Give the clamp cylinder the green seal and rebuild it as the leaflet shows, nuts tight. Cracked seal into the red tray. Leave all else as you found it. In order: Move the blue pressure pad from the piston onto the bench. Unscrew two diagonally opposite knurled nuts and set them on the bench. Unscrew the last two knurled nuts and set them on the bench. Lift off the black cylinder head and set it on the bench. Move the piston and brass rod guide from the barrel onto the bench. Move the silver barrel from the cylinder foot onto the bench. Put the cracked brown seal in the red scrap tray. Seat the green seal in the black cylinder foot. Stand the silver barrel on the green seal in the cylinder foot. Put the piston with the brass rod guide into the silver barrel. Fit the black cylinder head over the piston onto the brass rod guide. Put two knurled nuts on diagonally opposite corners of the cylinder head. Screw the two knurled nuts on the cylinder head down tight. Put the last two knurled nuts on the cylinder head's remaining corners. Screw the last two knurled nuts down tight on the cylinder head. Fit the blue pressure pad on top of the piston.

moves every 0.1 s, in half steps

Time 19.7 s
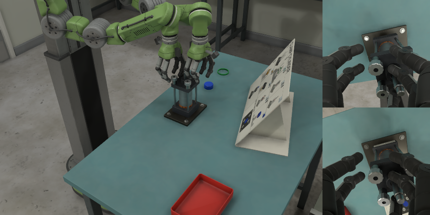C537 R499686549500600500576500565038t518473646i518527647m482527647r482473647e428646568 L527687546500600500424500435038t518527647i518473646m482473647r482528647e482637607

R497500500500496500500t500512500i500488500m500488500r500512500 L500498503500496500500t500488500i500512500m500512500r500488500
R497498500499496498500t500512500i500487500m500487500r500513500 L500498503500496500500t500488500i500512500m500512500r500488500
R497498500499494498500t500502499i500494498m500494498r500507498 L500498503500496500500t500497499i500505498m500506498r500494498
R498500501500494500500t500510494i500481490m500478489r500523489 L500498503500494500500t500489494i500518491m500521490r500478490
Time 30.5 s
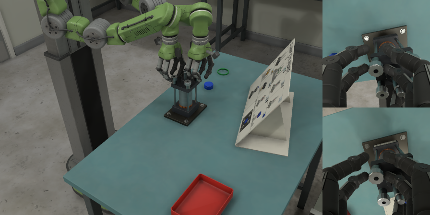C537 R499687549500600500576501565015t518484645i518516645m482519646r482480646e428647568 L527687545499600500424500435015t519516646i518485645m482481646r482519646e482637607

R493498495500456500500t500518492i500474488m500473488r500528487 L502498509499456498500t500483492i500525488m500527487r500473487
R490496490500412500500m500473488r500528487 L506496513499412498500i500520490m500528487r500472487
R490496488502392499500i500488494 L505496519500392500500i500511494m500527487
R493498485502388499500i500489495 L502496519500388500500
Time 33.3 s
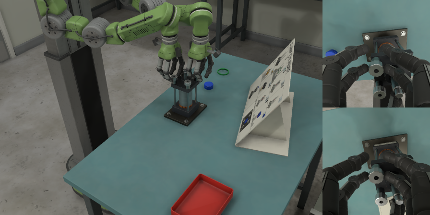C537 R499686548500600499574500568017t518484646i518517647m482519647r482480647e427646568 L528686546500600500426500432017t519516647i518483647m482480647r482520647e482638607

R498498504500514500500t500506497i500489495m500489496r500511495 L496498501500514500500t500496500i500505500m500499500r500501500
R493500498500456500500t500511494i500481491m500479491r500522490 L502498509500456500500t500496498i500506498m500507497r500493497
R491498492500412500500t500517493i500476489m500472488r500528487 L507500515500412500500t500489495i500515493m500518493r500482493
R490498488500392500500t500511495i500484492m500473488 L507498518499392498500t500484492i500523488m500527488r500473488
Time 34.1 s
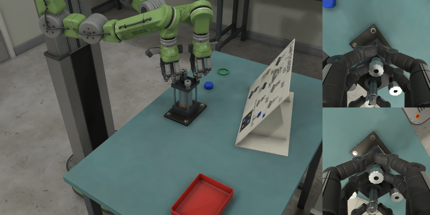C537 R498687544500600500463500593000t518492642i518503640m482518645r482482646e426641567 L528687551500600500537500407000t519506643i518496642m482482646r482518646e482642610

R506498485499388498500t500507497 L491496518500388500500t500490495r500472487
R508498488499390498500t500503499i500496499m500480492r500521492 L487496516500390500500t500495497i500508496m500521491r500478491
R509496492499404498500t500494503i500508504m500493498r500508498 L487498513500404500500t500504501i500496502m500509497r500490497
R500498500500480500500t500484504i500521506m500506501r500495501e503484497 L497498505501480502500t500516503i500481504m500495500r500504500e500508500
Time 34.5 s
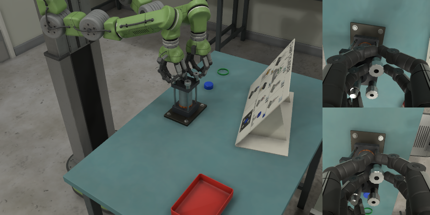C537 R500686542500600501413500549000t518490643i518504641m482519646r482481646e427636566 L527686553501600499587499451000t519508643i518495642m482482646r482519646e481647612

R489498506500562500500i500521505m500507501r500493501 L507498497501562502500t500517503i500480504m500492500r500507500
R486498511500604500500t500490502i500514503m500507501r500493501 L511498491500604500500m500492500r500506500
R488498517498612501500m500503500r500496500 L508498488500614500500t500505501
R492500519498612501500r500499500 L504498486500612500500i500497501m500499501r500501500
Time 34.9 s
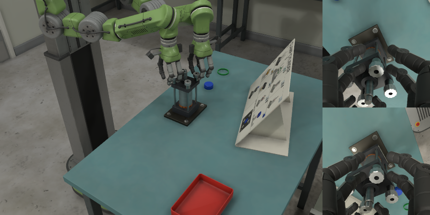C537 R498686544500600500466500594033t518475647i518524647m482526647r482474647e426639567 L529686551500600500534500406033t519525646i518476646m482474646r482526647e482644610

R495500519500612500500 L500498484500612500500
R498500517500612500500 L496498485499612498500m500501500
R501498517500610500500t500503500i500497500m500498500r500503500 L494496487499610498500t500497500i500503500m500503500r500497500
R504498517500610500500t500509500i500491500m500492500r500509500 L492498486500610500500t500492500i500508500m500508500r500492500
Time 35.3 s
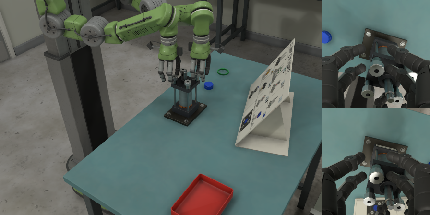C537 R498686547500600499546501589030t518477647i518523647m482524646r482476647e426644568 L528686547500600500454500411031t519523647i518476647m482476647r482524647e483639608

R507498515500604500500t500511500i500489500m500488500r500512500e514510502 L490496488500604500500t500491500i500509500m500509500r500491500e501488492
R505498509500564500500t500504499i500494499m500495499r500506499 L492498493500564500500t500495498i500509497m500509497r500492497
R500498503500514500500t500507496i500488494m500488495r500513494 L496500501497514500500t500490495i500517493m500518493r500483493
R495500497502456499500t500512494i500480490m500478490r500523489 L502498509497456500500t500484492i500524488m500527487r500473487
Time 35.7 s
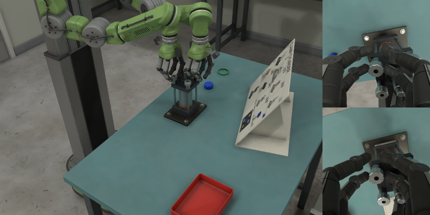C537 R499686548500600499572501569006t518488644i518510643m482519646r482481646e428645568 L528687546500600500428500431003t519511643i518492642m482481646r482519646e482638607

R490498490502412499500t500515493i500478488m500473487r500528486e497498497 L507496515500412500500i500520490m500528486r500473487e505500506
R490496488500392500500t500510495i500486492 L505496516500392500500i500511495m500527487
R493498485500388500500i500489494 L502496519500390500500i500510495
R496496485499388498500 L498496520500390500500
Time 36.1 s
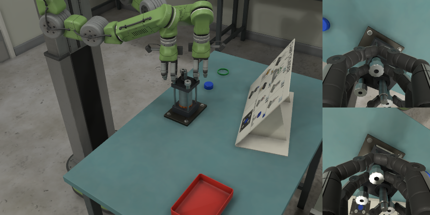C537 R498687545500600500502500600000t518492642i518503640m482518646r482482646e426644567 L529686549500600500497500400000t519508642i518497640m482482646r482519646e482640609

R499496486499390498500t500508496 L495496519500388500500
R504496486500390500500 L492496519500390500500
R507496487500390500500 L490496516500390500500t500493497r500473488
R510496490499390498500t500504498i500495498m500480491r500521491 L487496516501390502500t500497499i500504498m500520491r500479491
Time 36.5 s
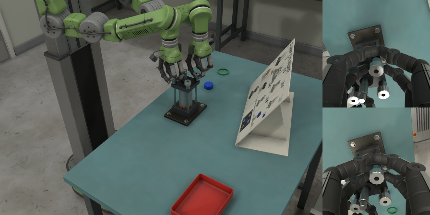C537 R499686542500600501429499570000t518492642i518503640m482518646r482482646e427639566 L528686552501600500571499430000t519508642i518497640m482482646r482519646e481645611

R509496492499404498500t500495502i500507503m500492497r500508497 L487496513501404502500t500506503i500492504m500507498r500492498
R500496500499480498500t500484504i500521506m500505501r500494501 L495498504500480500500t500516504i500480506m500494501r500505501
R489498509499562498500t500484504i500521506m500507501r500492501e493496503 L507498497500562500500t500516504i500480506m500493501r500507501e503498497
R486498514500604500500i500515503m500506501r500492501 L509498492500604500500i500486503m500493501r500507501
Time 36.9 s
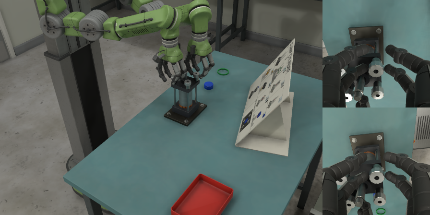C537 R499686542500600500424500565024t518479646i518519646m482522646r482478646e426637566 L527686552501600500576499435024t519522646i518481646m482478647r482522646e481646611

R487500516500612500500r500496500 L508498488500612500500m500496500r500504500
R493500516500612500500t500499500m500501500r500499500 L504498486500612500500m500499500r500501500
R494500518500612500500 L500498484500612500500
R499500518500612500500 L497498484500612500500r500499500
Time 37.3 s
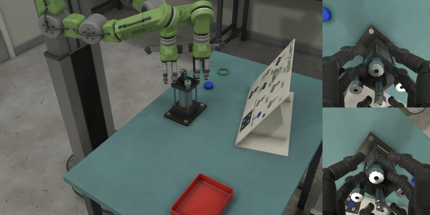C537 R498686546500600499506501600034t518475647i518525646m482526647r482474647e425641568 L529686549500600500493500400034t519525647i518475647m482475647r482526647e483642609

R502500519500612500500t500503500i500497500m500497500r500503500 L496498485500610500500t500496500i500504500m500503500r500497500
R504498517500612500500t500509500i500492500m500491500r500508500 L490498488499610498500t500491500i500509500m500509500r500492500
R505498516500602500500t500506500i500494500m500494500r500506500 L488498489499604498500t500494500i500505500m500506500r500494500
R505498509502562499500t500506498i500491497m500490497r500510497 L491498495500564500500t500494498i500510497m500510497r500490497
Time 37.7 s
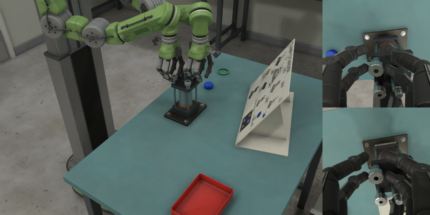C537 R499686549500600499573501568021t518482647i518519646m482520647r482479647e427646568 L527686546500600500426500433020t519518647i518482647m482480647r482521647e482638607

R500498503502514499500t500512495i500482493m500481492r500519492 L498498501498514501500t500488495i500519493m500519493r500481493
R493498495500456500500t500518492i500474488m500472487r500529487 L503498507498456501500t500482492i500527487m500529487r500471487
R490498490500412500500t500515493m500472486r500529486 L506496513500412500500t500485493m500529486r500471486
R490496488500392500500t500508496i500488494m500472487r500529487 L504496517500392500500i500513493
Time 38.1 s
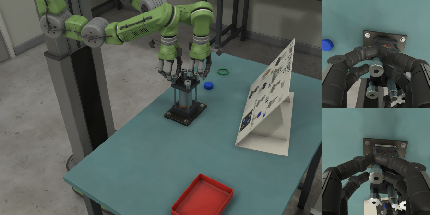C537 R498686547500600500551500586000t518493642i518504640m482518646r482481646e426645568 L528686547500600500449500414000t519508643i518497641m482482646r482519646e483639608

R492496486500390500500r500528487 L502496519500390500500
R496496485500390500500 L499496518500390500500
R499496486499390498500 L495496519502390499500
R502496486499388498500 L492496519502388499500
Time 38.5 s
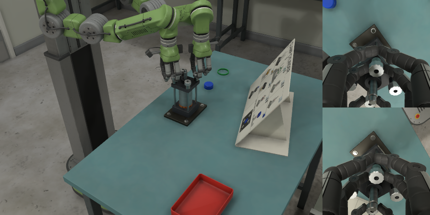C537 R498686544500600500462500593000t518493642i518504640m482518646r482482646e426641567 L529686551500600500537500407000t519508642i518497641m482482646r482519646e482643610

R506498488499390498500 L490496516500388500500t500491496i500512494
R508498488500390500500t500503498i500495498m500478491r500522491 L487496516500390500500t500496498i500506497m500521491r500478491
R509496492500404500500t500494502i500507503m500491497r500509497 L487496513500404500500t500505502i500494503m500509497r500491497
R500496500499480498500t500483504i500520506m500505500r500495500e502480499 L495498504500480500500t500516504i500480505m500494500r500505500e500506500
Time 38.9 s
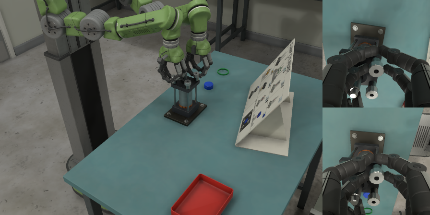C537 R500686541500600501412499547002t518489643i518507642m482519646r482481646e428636566 L527686553501600500589499454001t519511644i518494643m482481646r482519646e481647611

R489498506499562498500t500484504i500520506m500507501r500493501 L507498497501564502500t500516503i500479505m500492500r500506500
R484498513499604498500m500507500r500493500 L509498492501604502500t500511502m500493500r500507500
R487500516500612500500i500506501m500504501r500496501 L508496488500612500500r500504500
R492500519500612500500m500501500r500499500 L504498486500612500500m500499500r500501500
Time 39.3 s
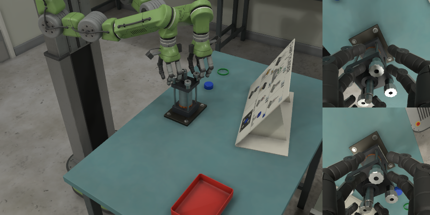C537 R498686544501600500466500594033t518475647i518524647m482526647r482474647e425638567 L529686551500600500534500406033t519525647i518476647m482474646r482526646e482644610

R497500518501612502500 L502498486500612500500
R498500517501612502500 L499498486497612500500m500501500
R501498517500610500500t500503500i500497500m500497500r500503500 L495498484497610500500t500497500i500503500m500502500r500498500
R505498519500610500500t500509500i500491500m500491500r500508500 L490498488500610500500t500491500i500509500m500508500r500492500
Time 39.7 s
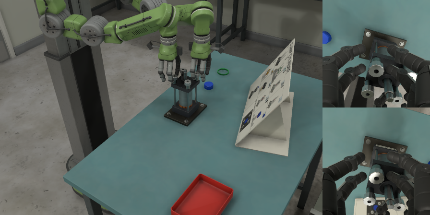C537 R498686547500600500546500589030t518477647i518523647m482524647r482476647e426643568 L529686547500600500454500411031t519523647i518477647m482475646r482525646e483639608

R507498515500604500500t500506500i500494500m500494500r500506500 L488498489500604500500t500489500i500511500m500511500r500489500
R505498509500564500500t500506498i500490497m500491497r500509497 L491498495499564498500t500495500i500505500m500510500r500490500
Rt500510495i500483493m500483493r500518493 Lt500498500i500502500m500501500r500499500
Rt500517492i500475487m500473487r500527487 Lt500496498i500507497m500508497r500492497
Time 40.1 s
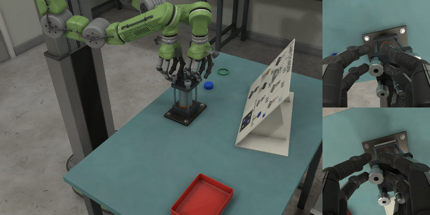C537 R499686549500600499576500565009t518486644i518511644m482519646r482481646e428646568 L527686545500600500424500435016t519515647i518484647m482481647r482520648e482637607

Ri500480489m500473487r500528487 Lt500489495i500517493m500518492r500482492
Ri500489494 Lt500483492i500525488m500528487r500472487
Rt500507497i500490495r500527488 Lt500486493i500520489m500529486r500471486
Rm500474488 Li500515491
Li500514492
hold
L497496503m500528487r500472487
Lt500490495
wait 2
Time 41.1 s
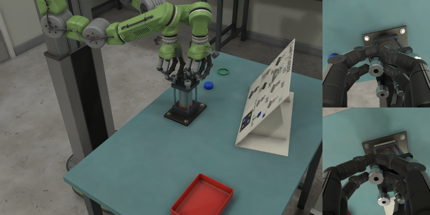C537 R499686549500600500576500565000t518492642i518503640m482518645r482481646e428646568 L527686546500600500424500435000t519507643i518496642m482482646r482518646e482637607

R493496495500454500500 L502496509500454500500m500527487
R490496490500408500500 L506496513500408500500
R490496488499390498500 L504496517500390500500
R493496485499390498500 L502496519500390500500r500473487
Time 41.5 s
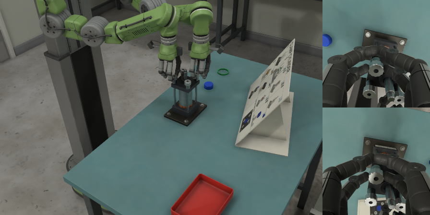C537 R498686547500600500532500595000t518492642i518503640m482518645r482481646e426644568 L529686547500600500468500405000t519507643i518496642m482482646r482518646e482640608

R497496484500390500500 L498496520500390500500
R500496484500390500500 L495496519500390500500
R503496485499388498500 L492498519500390500500
R507496487499390498500r500526488 L489498519500390500500i500513493
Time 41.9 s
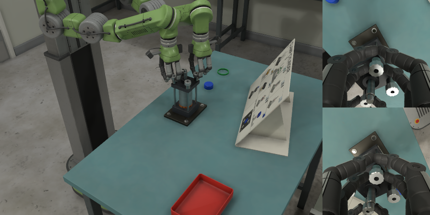C537 R498686543500600500453500588000t518492642i518503640m482518646r482482646e426639567 L528686551501600500546500411000t519507643i518496642m482482646r482518646e482644610

R510498490499390498500t500503499i500495499m500480492r500520492 L487496516498388501500t500495497i500507496m500521491r500479491
R509496492499404498500t500494503i500508504m500492498r500507498 L486496511498404501500t500504501i500495502m500509497r500490497
R500496500500480500500t500484504i500520506m500505501r500494501e503482497 L495496504501480502500t500516503i500481504m500495500r500504500e500506500
R491498508500564500500t500484504i500520505m500507501r500493501 L506498498503564500500t500517503i500480504m500492500r500506500
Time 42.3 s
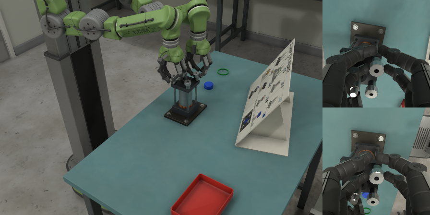C537 R500686541500600500414500551009t518485645i518511644m482520647r482481646e427635566 L527686553501600500586499449007t519513644i518490644m482481646r482520647e481647611

R487500513500604500500t500490502m500507500r500493501 L509498492501604502500m500492500r500506500
R487500516500610500500m500504500r500496500 L508498488500612500500
R491500518500612500500m500501500r500499500 L504498486500612500500i500497501m500499501r500501500
R495500519500612500500 L500498484500612500500
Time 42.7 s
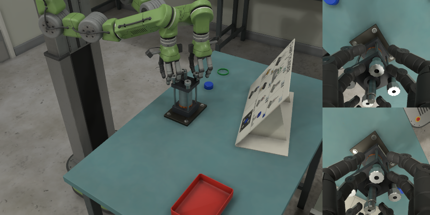C537 R498686544501600500476500597033t518475647i518524647m482526647r482474647e425640567 L529686550500600501524501403034t519525646i518476646m482474647r482526647e483643609

R498500520500610500500i500501500m500499500 L497498484497610500500m500501500
R501498517500612500500t500504500i500497500m500497500r500503500 L496498485497612500500t500498500i500503500m500503500r500497500
R504498517501612502500t500509500i500491500m500491500r500508500 L491498489500612500500t500492501i500509500m500509500r500491500
R507498515501604502500t500506500i500495500m500494500r500506500 L490498490500604500500t500489500i500511500m500512500r500488500
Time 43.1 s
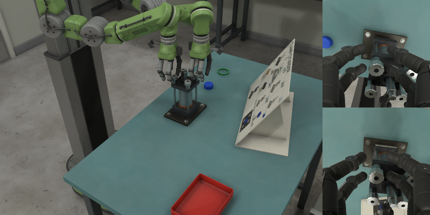C537 R498686548500600500555500583026t518479647i518521647m482522647r482478647e427645568 L528686547500600500445500417028t519522647i518478647m482478647r482522647e483638607

R505498509500562500500t500507498i500491497m500490497r500510497 L492498493499562498500t500495499i500508498m500508498r500492498
R500498503500512500500t500512495i500482493m500481493r500519493 L497498500499512498500t500492496i500515494m500516493r500484493
R495498497500456500500t500518492i500474488m500472487r500528487 L502498509500456500500t500487493i500522489m500526487r500474487
R490498490500412500500t500514493i500479490m500472487r500529487e499494498 L507498512500412500500t500486493i500520489m500528486r500472486e507502505
